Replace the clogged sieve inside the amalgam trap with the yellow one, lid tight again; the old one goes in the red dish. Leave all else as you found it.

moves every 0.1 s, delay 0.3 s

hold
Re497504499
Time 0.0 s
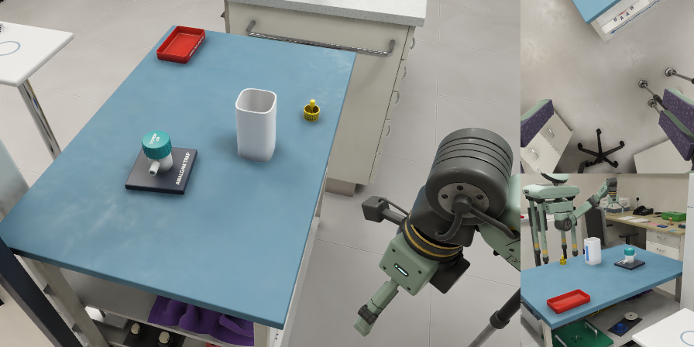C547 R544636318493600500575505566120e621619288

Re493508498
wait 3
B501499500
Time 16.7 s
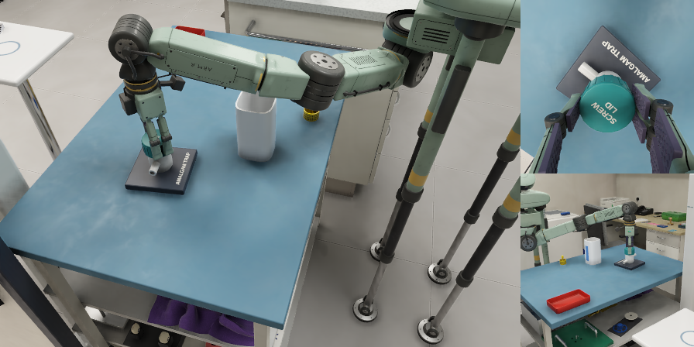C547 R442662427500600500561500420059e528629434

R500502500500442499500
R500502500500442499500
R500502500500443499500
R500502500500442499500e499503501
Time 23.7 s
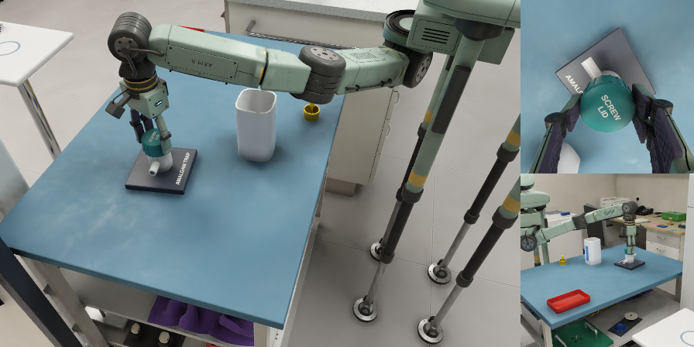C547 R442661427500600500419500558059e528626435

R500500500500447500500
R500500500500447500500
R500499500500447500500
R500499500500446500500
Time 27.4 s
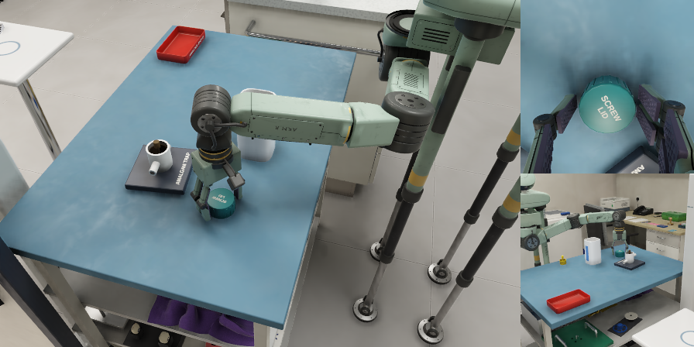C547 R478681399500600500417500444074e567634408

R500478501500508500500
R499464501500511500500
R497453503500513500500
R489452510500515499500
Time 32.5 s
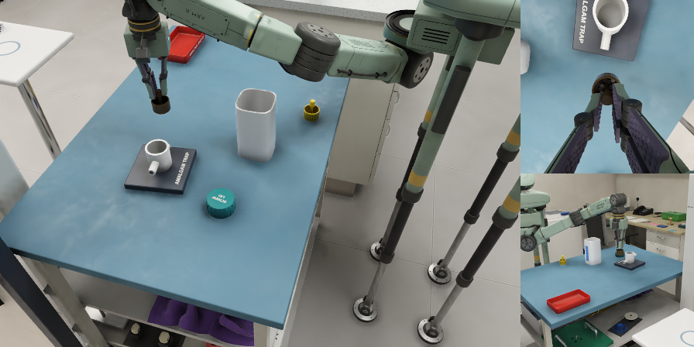C547 R441647458500600499400500495013e525618444

R499500556
R498501555
R498500555
R498500556
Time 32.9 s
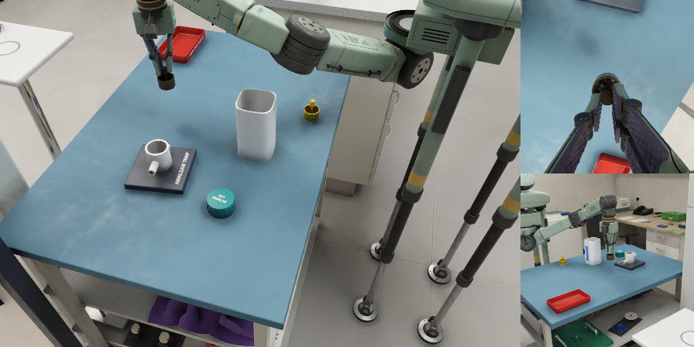C547 R441647481500600500400500495013e520618452

R499500556
R499500555
R499500555
R498500556
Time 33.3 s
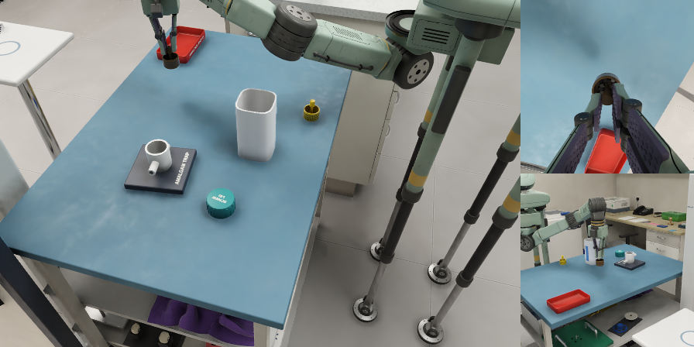C547 R440647505500600500400500495013e515617464

R498499556
R498500555
R499501556
R499503555
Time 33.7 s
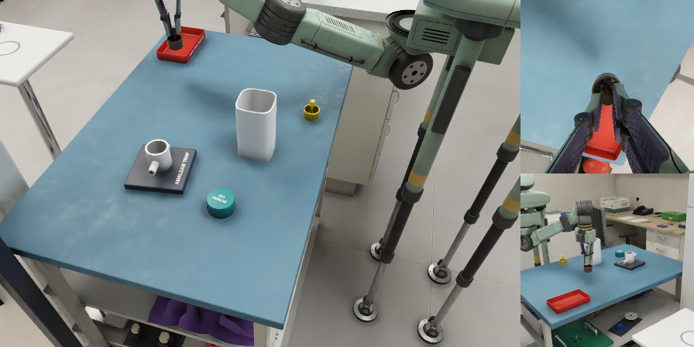C547 R440648529500600500400500495013e510617481

R499511550
R499525542
R498532528
R498529513500500500500
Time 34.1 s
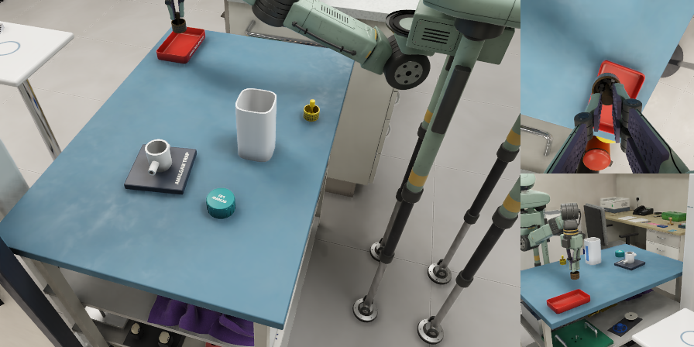C547 R440648552500600500400500495013e510619505

R500518503
R500508500
hold
hold
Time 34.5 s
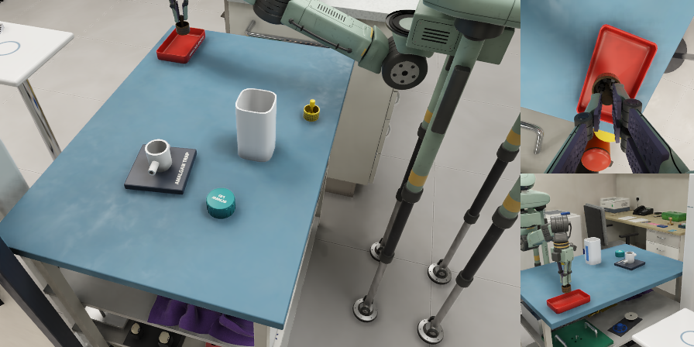C547 R439659565500600500400500495013e509624514

hold
R500509500
R501518500
R500522500
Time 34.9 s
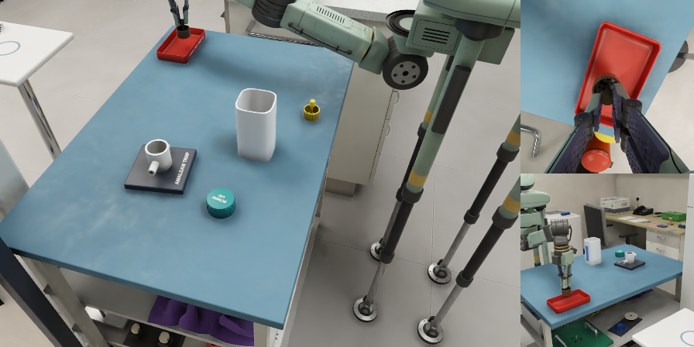C547 R439661565500600500400500495013e509625513

R500519500
R500515500
R500510500
R500505500
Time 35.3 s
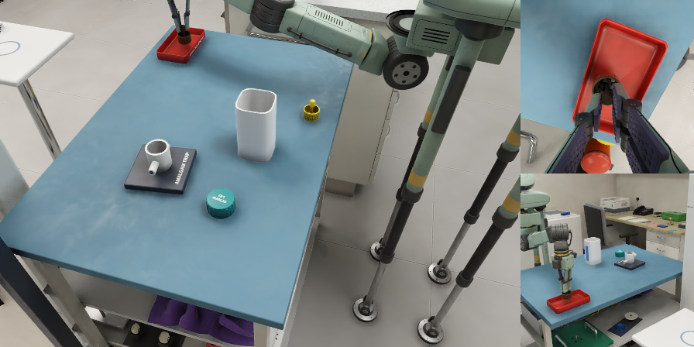C547 R440666565500600500400500495013e507628509

R500502500
hold
hold
R500502500500500500521
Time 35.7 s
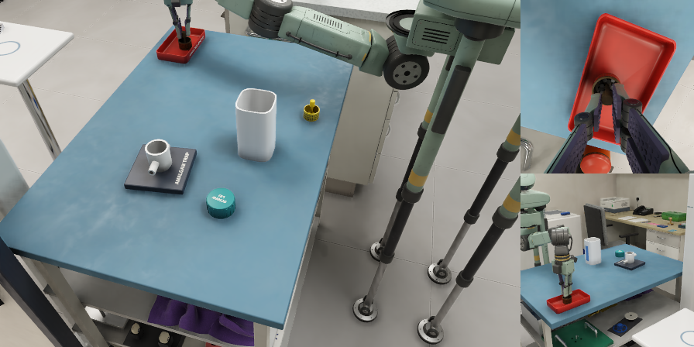C547 R439671565500600500400500495013e506630507

hold
hold
hold
hold
hold
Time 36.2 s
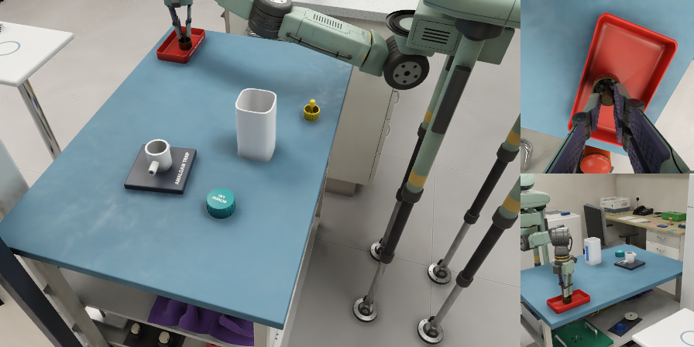C547 R440672565500600500400500495020e506630507

R500494500
R500484500
R502470498500501500500
R506457495
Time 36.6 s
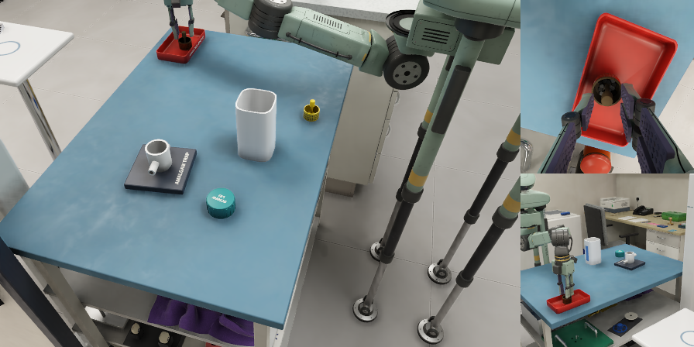C547 R440672565500600500400500495034e506630507

R514455487500501500500
R525462477500501500500
R533476468500502500500
R540487463
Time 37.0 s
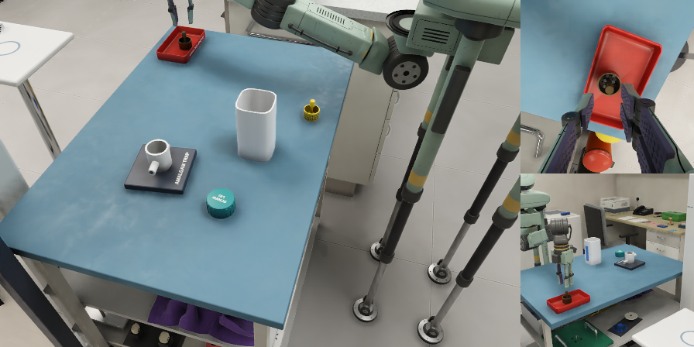C547 R440660564500600500400500496034e508625510

R543496461500501499500e508495432
R543500461500501499500
R543501461500502499500
R543500461
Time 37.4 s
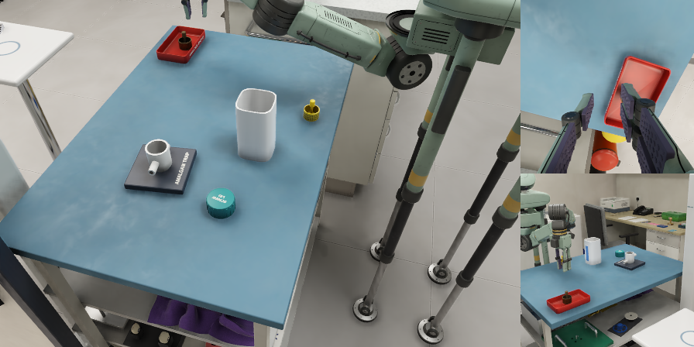C547 R456649550499600500400499498034e510616487

R543500462500501498500
R542501462500501498500
R543501461500502498500e525504455
R543501461e526507458
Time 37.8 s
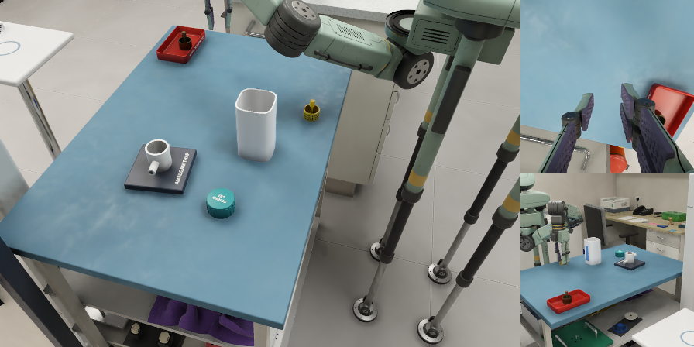C547 R471649536498600500400498500034e517615462

R543501461500501499500e529507459
R543500461500501499500e534505461
R543500461499502499500e544496462
R542501462e547496465
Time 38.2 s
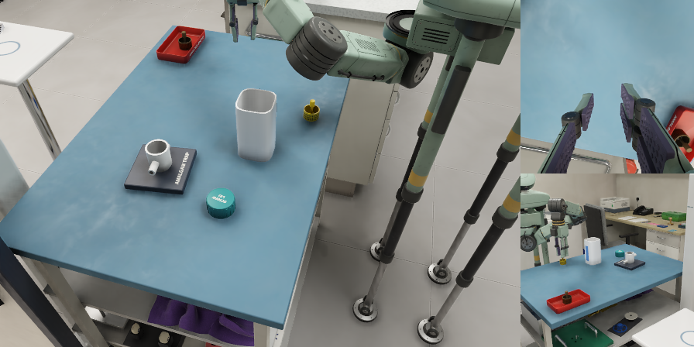C547 R491649518499600500400499502034e528616442

R543501462500501498500e547502467
R544501461500501498500e551506468
R542501462e557503472
R542503462500501499500e565501476
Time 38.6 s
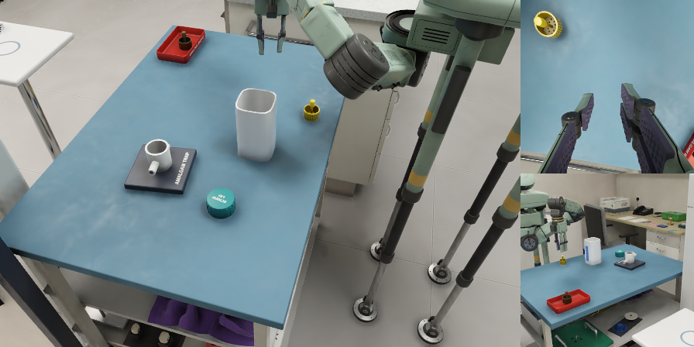C547 R509649501498600500400498504034e545616426

R538512466e566503481
R533526471e560510485
R522533481e539516489
R510529491
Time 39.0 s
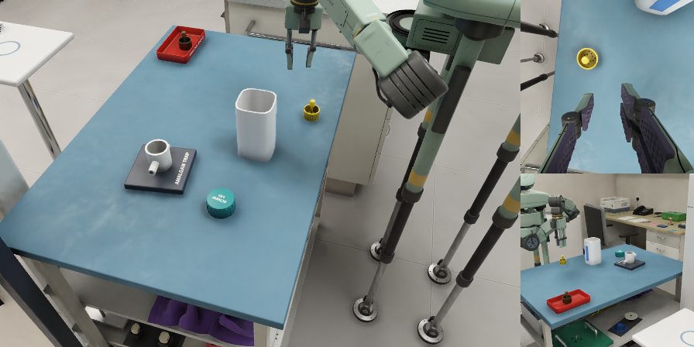C547 R524649487499600500400499505034e569617414

R503520497
R501509499
hold
hold
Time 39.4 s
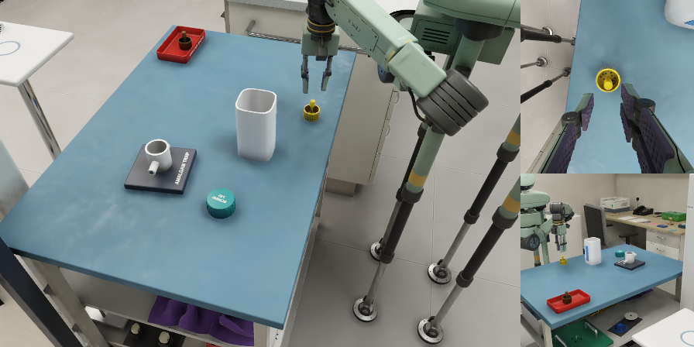C547 R534661478499600500400499506034e587623408

hold
R498507500
R497514500
R498518501
R499517501
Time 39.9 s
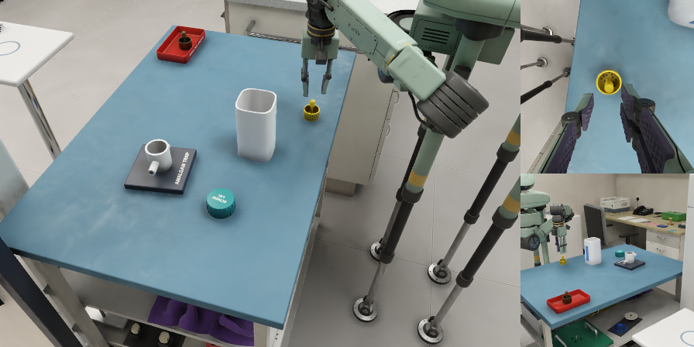C547 R534663478500600500400500506034e587624408

R500514500
R500510500
R500505500
hold
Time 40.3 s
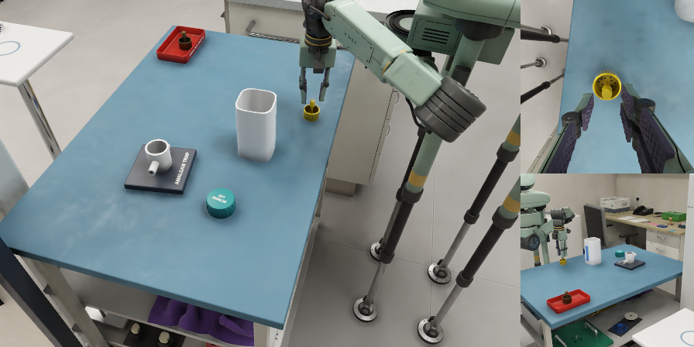C547 R534669478500600500400500506034e586626407

hold
R500500500500500500475
hold
hold
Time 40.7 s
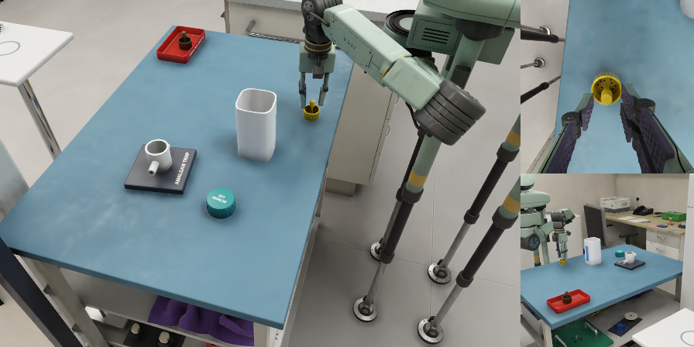C547 R533673478500600500400500506034e586627407

hold
hold
hold
hold
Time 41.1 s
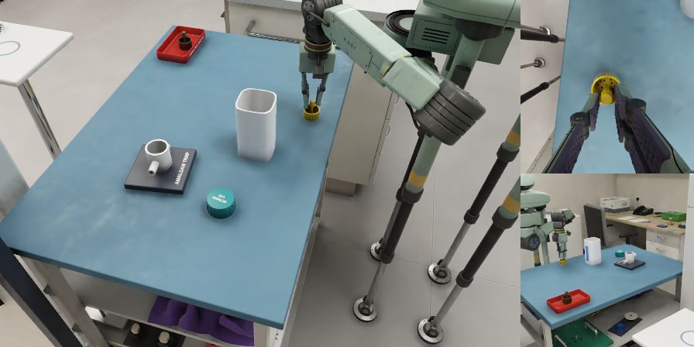C547 R533673478500600500400500506015e586628407

R501500500500500500495
R500499500500500500504
R500490500
R499479500
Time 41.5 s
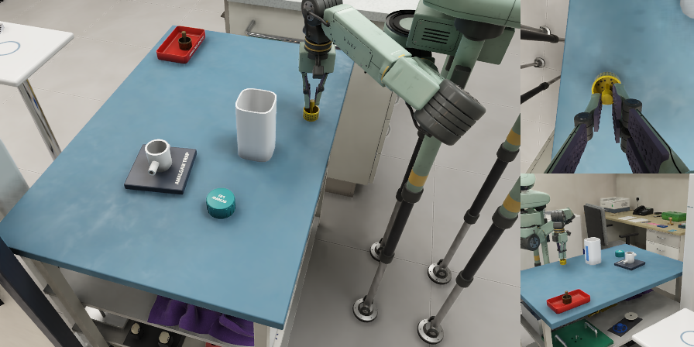C547 R533673478500600500400500506013e586628407

R497466500
R492458500500498500500e492481508
R479459500500494500500e482479510
R466464500500491500500e466486510
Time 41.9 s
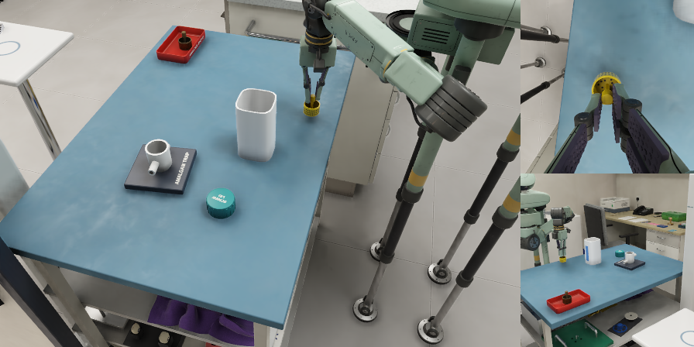C547 R533667478500600500400500506013e587626407

R454477501500489499500e458492510
R448491501500487500500e456498511
R445497501499486501500e457500512
R446500500499485501500e461500513
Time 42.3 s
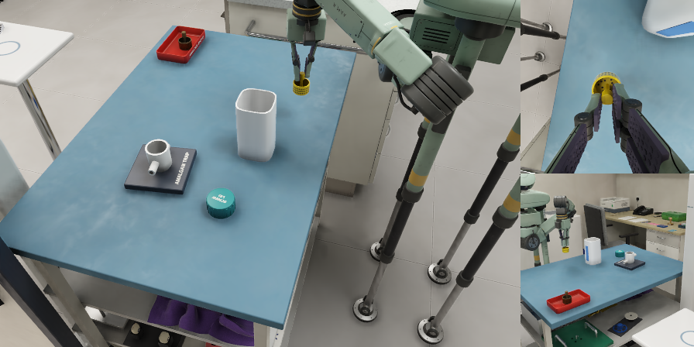C547 R525652478500600500400500498013e579618411

R445501499500484501500e462500515
R445501497500484501500e466501515
R446501491500483501500e468504515
R449501484499483501500e475503513
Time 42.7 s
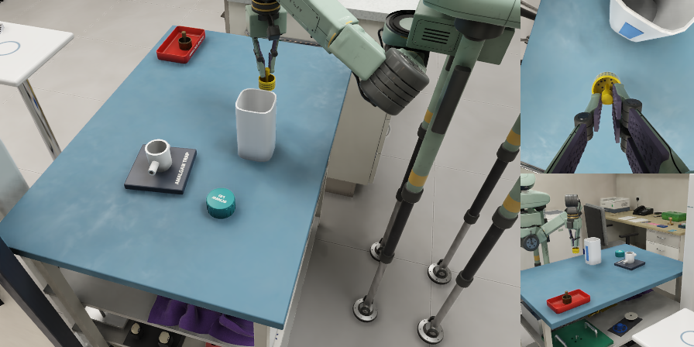C547 R500649479501600500403501476013e561617416

R453502475499483501500
R456501467499482501500
R461501461500482502500e494495507
R465501458499483502500
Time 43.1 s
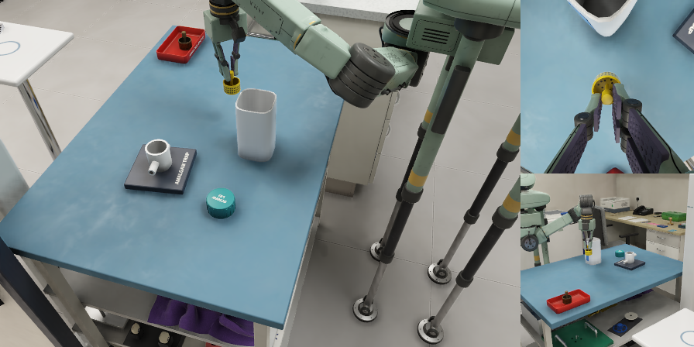C547 R479649474501600500411501454013e547618423

R466501455499483501500
R466502454499483500500
R468502455499484501500
R468501455499485501500
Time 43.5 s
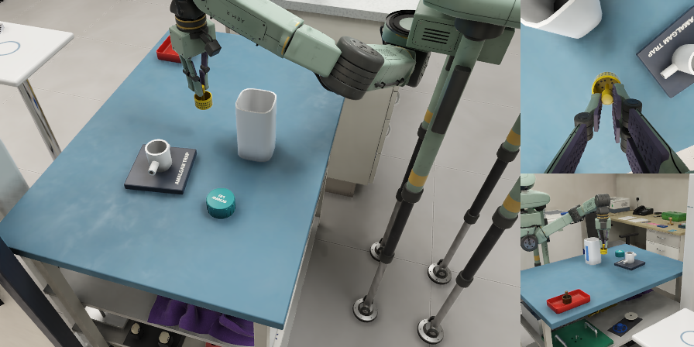C547 R464649460500600501424501435013e543617427

R468501457499486501500
R470503460499487500500
R477505469498488501500
R484506478498489501500
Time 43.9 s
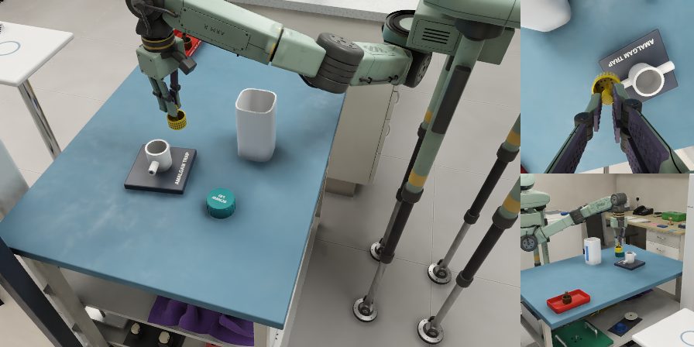C547 R449649440501600501443501418013e535618433

R492504488
R497502495499498500500
hold
hold
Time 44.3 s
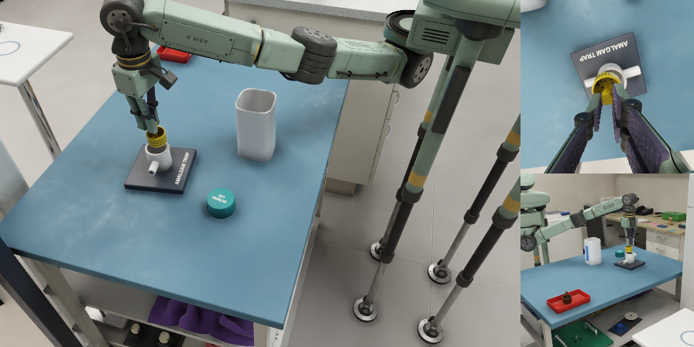C547 R440650428500600501457501410013e524620444

R500503500
R500506500500501500500
R500508500500507500500
R500508500500515500500
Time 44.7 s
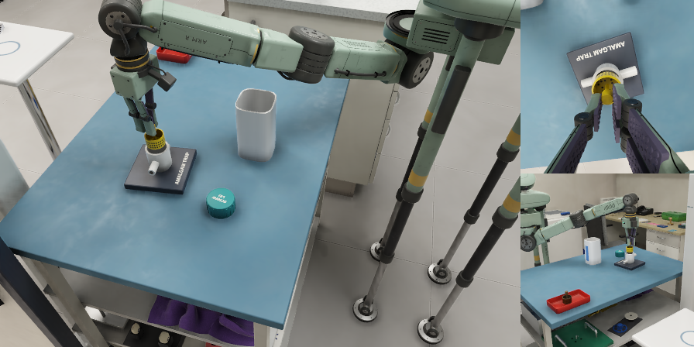C547 R440650428500600500457500410013e523620445

R501507501501518500500
R501506501501519500500
R501506501500519500500
R501507501500519500500
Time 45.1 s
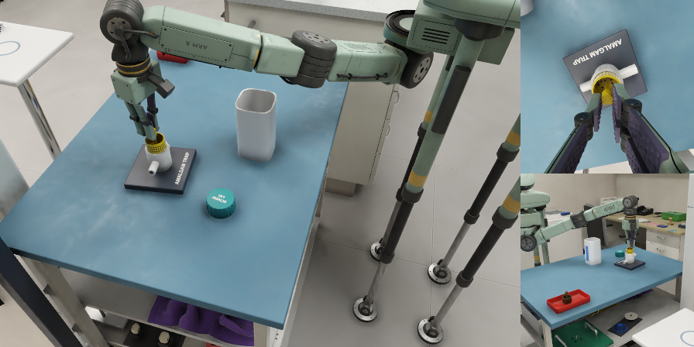C547 R440654428500600500445500417013e524622443

R501511501500517500500
R500515500500514500500
R500515500500508500500
R500512500
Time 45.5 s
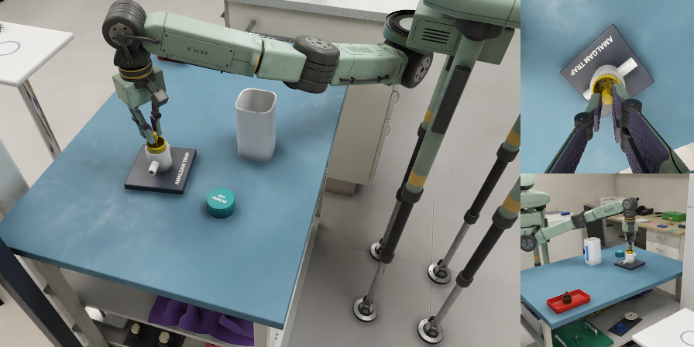C547 R441657428500600500424500435013e526623440

R500506501
hold
R500501500
hold
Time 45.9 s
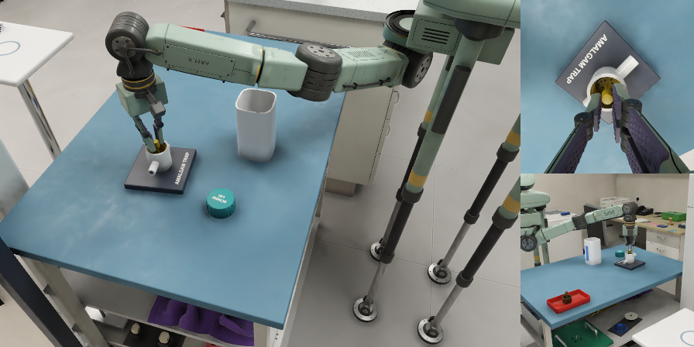C547 R441662428500600500418500443013e527626437

R500501500500500500540
R500501500500500500540
R500500499500500500540
R500499500500500500540
R500499500500500500540
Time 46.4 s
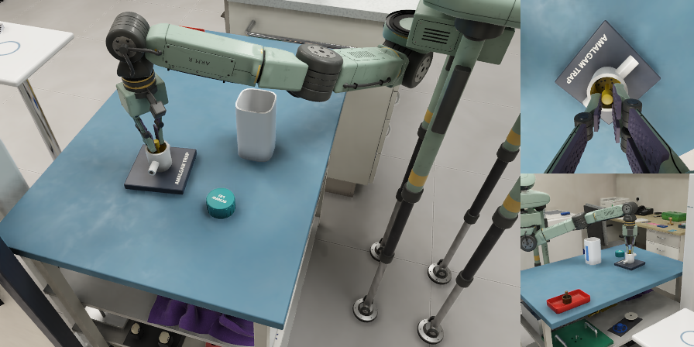C547 R441662428500600500418500443013e527626437

R500500500500500500540
R500500500500500500540
hold
hold
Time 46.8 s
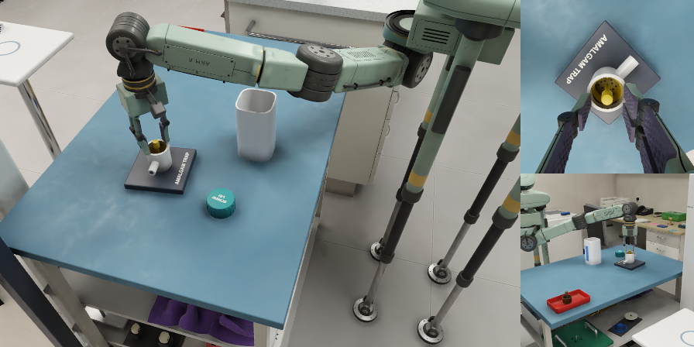C547 R441662428500600500418500443040e527626437

hold
hold
hold
hold
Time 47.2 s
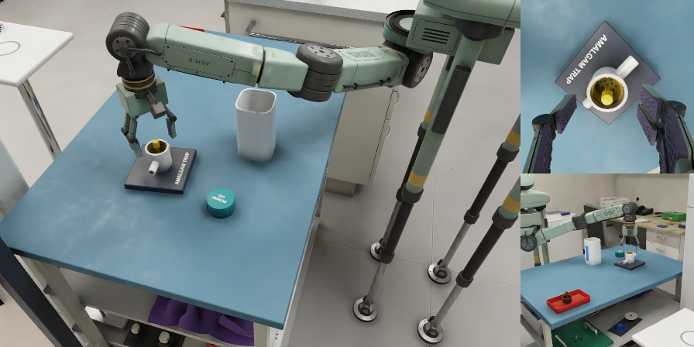C547 R441662428500600500418500443080e527626437

R500499500
R500497500
R500490500
R502482498500499500500
R513479490500496500500
R526482480500493500500
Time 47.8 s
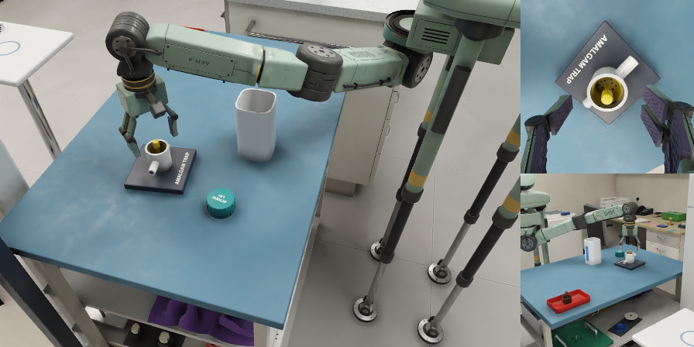C547 R441662428500600500418500443085e527625437

R537490471500490500500
R541497469501488500500
R542500468501486500500
R542501468500485500500
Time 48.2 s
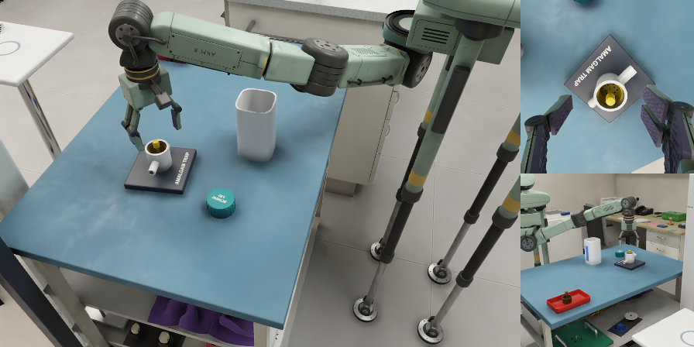C547 R446654424500600500421500439085e531622434

R541505469500485499500
R540511469500485499500
R531523475501486499500e532512481
R523532482501486500500e526516483
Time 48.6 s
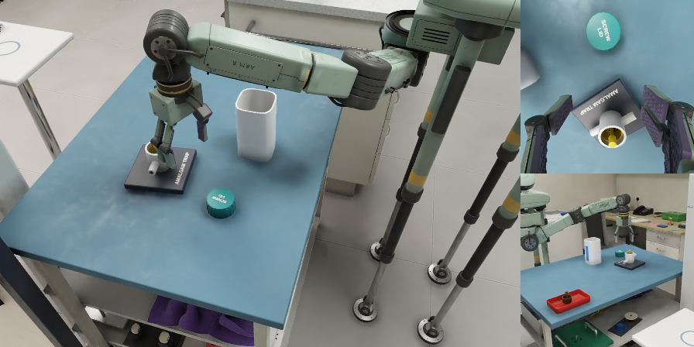C547 R461653412499600500432499426085e549620421

R512531491500488500500e516516488
R505523497500490499500e508510494
R501512500
R500505500500498500500
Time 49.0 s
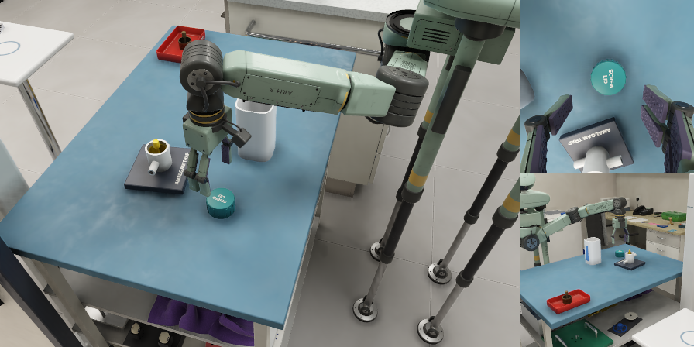C547 R477662400499600500452500412085e564624413

hold
hold
R500509500
R499519500
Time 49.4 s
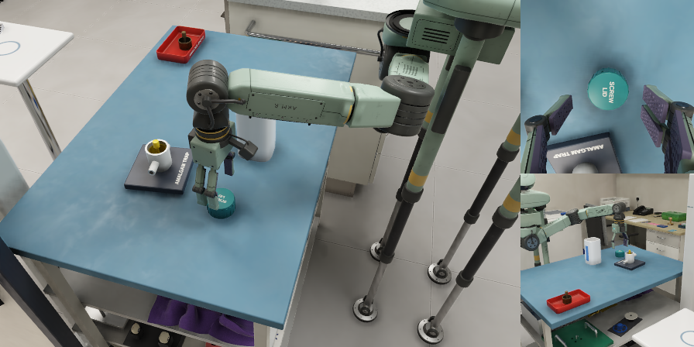C547 R478669399500600500460500408085e566627411

R500524499
R500523500
R500519500
R500514500
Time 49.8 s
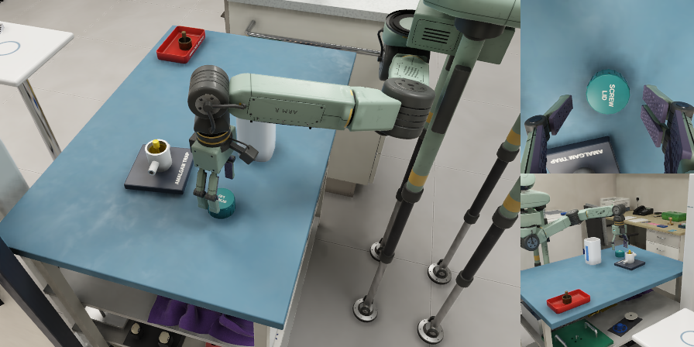C547 R478673399500600500460500408085e566628410

R500507500
hold
R500500500
hold
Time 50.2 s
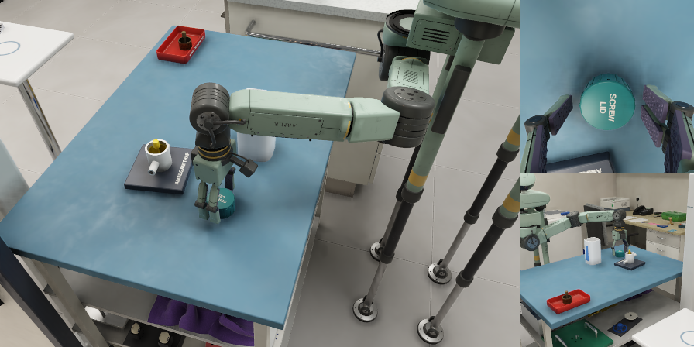C547 R478681399500600500460500408085e567632409

R500500500500500500460
R500500500500500500460
R500500500500500500460
R500500500500500500460
R500500500500500500460
R500500500500500500460
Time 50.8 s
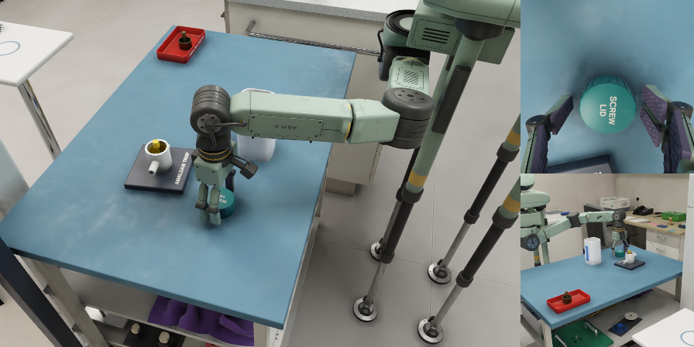C547 R478681399500600500460500408081e567632409

R500500500500500500490
R500500500500500500490
R500500500500500500490
hold
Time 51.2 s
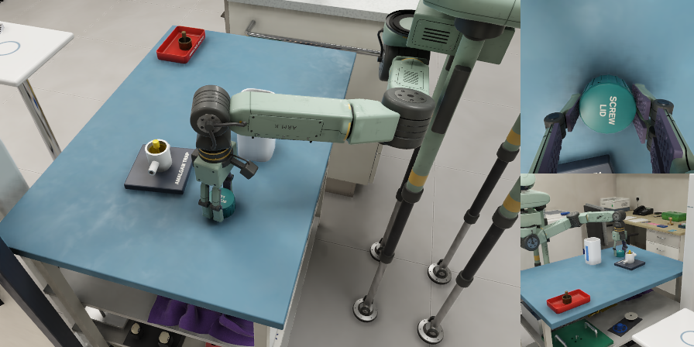C547 R478681399500600500460500408060e567632409

R500498500
R500490500
R500479500
R498464502500499500500
